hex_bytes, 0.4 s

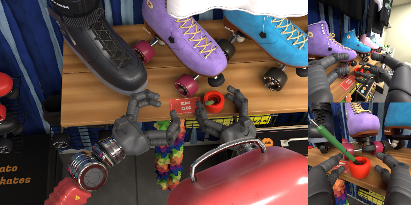R 146 1112 632, -46 4 88, 89 0 47, 80, tips 18 -48 146, 18 48 147, -18 47 147, -18 -48 147. L 19 970 541, 76 -9 64, 64 -5 -77, 44, tips 18 30 130, 18 -30 130, -18 -30 130, -18 30 131. Camera 1141, -1 87 49, 100 1 0

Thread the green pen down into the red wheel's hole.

84F7FC5348008008005D78008008008008008008008008008008008008007FF800800800800A6C800800800800800800800800800800800800
